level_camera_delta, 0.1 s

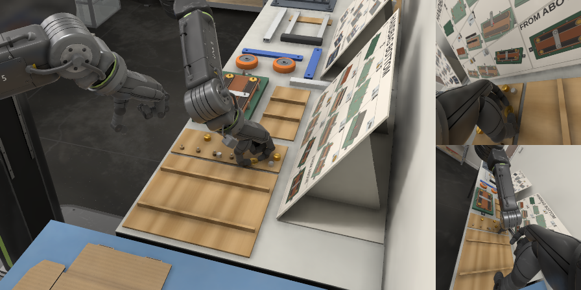R -132 458 658, 0 100 1, 81 -1 59, 39, tips 13 4 97, 13 74 98, 5 37 63, -8 34 55, -18 33 50. L 65 661 797, 0 100 0, -90 0 -43, 8, tips 14 -24 90, 15 -53 91, 5 -37 61, -8 -34 54, -18 -33 49. Base. Camera 663, -1 61 79, 100 2 0

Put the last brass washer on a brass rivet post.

R500500500500500500501t500499500i501500500m500500500r500500500l500500500 L500492500500506500492t501495499i501505498m500500497r500500499l501500499 B500500500
